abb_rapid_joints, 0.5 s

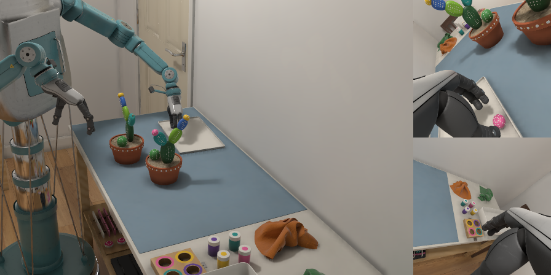R joints 33 51 -14 120 46 -93 31, 464 -326 360, 0 0 -100, 100 0 0, 96, tips 15 -12 123, 21 106 124, 4 106 125. L joints 40 50 -67 59 113 -35 -69, 469 364 55, 0 0 -100, -68 73 0, 40, tips 15 -19 124, 23 -75 125, 6 -74 125. Torso joints 466. Base. Camera 1263 -1413 976, -31 84 -44, 93 36 3
T_ROB_R: MoveAbsJ [32.8,50.5,-14.4,119.6,45.8,-93.1,31.3], vmax, fine, tool0;
T_ROB_R: g_MoveTo 96.0;
T_ROB_R: Set_thumb [15.0,-12.0,123.1];
T_ROB_R: Set_index [21.2,105.6,124.3];
T_ROB_R: Set_middle [4.0,106.3,125.3];
T_ROB_L: MoveAbsJ [40.4,50.0,-66.9,59.0,112.6,-35.4,-68.7], vmax, fine, tool0;
T_ROB_L: g_MoveTo 40.4;
T_ROB_L: Set_thumb [15.4,-19.0,124.3];
T_ROB_L: Set_index [23.5,-74.5,125.2];
T_ROB_L: Set_middle [6.3,-74.3,125.3];
Set_torso [466.0];
Set_base [0.0,0.0,0.0];

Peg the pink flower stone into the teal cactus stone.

T_ROB_L: MoveAbsJ [38.2,43.7,-63.2,48.5,115.2,-37.0,-77.6], vmax, fine, tool0;
T_ROB_L: g_MoveTo 32.2;
T_ROB_L: Set_thumb [15.4,-24.0,124.3];
T_ROB_L: Set_index [23.5,-70.5,125.2];
T_ROB_L: Set_middle [6.3,-69.3,125.2];
Set_base [0.2,-0.1,0.0];
